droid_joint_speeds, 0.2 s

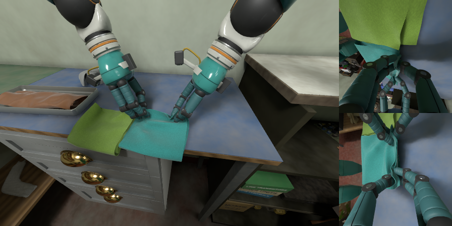R joints 120 18 -147 87 31 31 169, 425 24 850, -16 47 -87, 98 0 -17, 0, tips 0 -6 146, 12 5 147, -12 7 148. L joints 113 45 -139 97 -13 30 9, 422 119 853, -14 -41 -90, 99 0 -15, 0, tips 0 8 146, 12 -4 146, -12 -4 148. Torso joints 487. Base. Head 9 40. Camera 192 13 1054, 76 11 -64, 15 -99 0

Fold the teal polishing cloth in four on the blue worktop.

[-0.02, 0.00, 0.00, -0.01, 0.00, 0.00, -0.01, 0.95, 0.000, -0.123, 0.035, 0.000, 0.102, 0.024, 0.000, 0.110, 0.025, -0.06, 0.04, 0.09, -0.01, -0.17, 0.01, 0.14, 0.94, 0.000, 0.117, 0.034, 0.000, -0.101, 0.022, 0.000, -0.118, 0.025, 0.001, 0.000, 0.000, 0.00, 0.00, 0.00]
